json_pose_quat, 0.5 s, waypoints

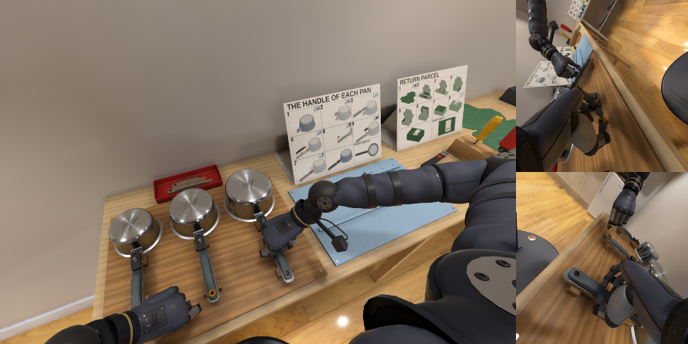R 341 -178 822, 5 3 -100, 3 100 3, 6, tips 18 32 107, 18 60 109, 7 45 62, -10 43 56, -22 42 51. L 295 88 821, 31 -6 -95, 1 100 -6, 5, tips 16 -32 107, 18 -60 108, 7 -45 63, -10 -43 56, -22 -42 51. Base. Head -23 46. Camera 124 -32 1403, 64 -27 -72, -39 -92 0
{"right": {"position": [0.341, -0.178, 0.822], "rotation": [0.025, 0.014, 0.999, 0.015], "gripper": 0.006, "thumb": [0.018, 0.032, 0.107], "index": [0.018, 0.060, 0.109], "middle": [0.007, 0.045, 0.062], "ring": [-0.010, 0.043, 0.056], "little": [-0.022, 0.042, 0.051]}, "left": {"position": [0.295, 0.088, 0.821], "rotation": [0.155, 0.002, 0.987, -0.032], "gripper": 0.005, "thumb": [0.016, -0.032, 0.107], "index": [0.018, -0.060, 0.108], "middle": [0.007, -0.045, 0.063], "ring": [-0.010, -0.043, 0.056], "little": [-0.022, -0.042, 0.051]}, "base": [0.000, 0.000, 0.000], "head": [-0.400, 0.799]}

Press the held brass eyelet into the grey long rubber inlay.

{"right": {"position": [0.344, -0.178, 0.829], "rotation": [0.030, 0.014, 0.999, 0.013], "gripper": 0.007, "thumb": [0.018, 0.030, 0.107], "index": [0.018, 0.061, 0.109], "middle": [0.007, 0.045, 0.063], "little": [-0.021, 0.041, 0.052]}, "left": {"gripper": 0.000, "thumb": [0.016, -0.037, 0.104], "index": [0.019, -0.053, 0.105], "ring": [-0.010, -0.042, 0.056], "little": [-0.021, -0.042, 0.051]}, "head": [-0.402, 0.798]}
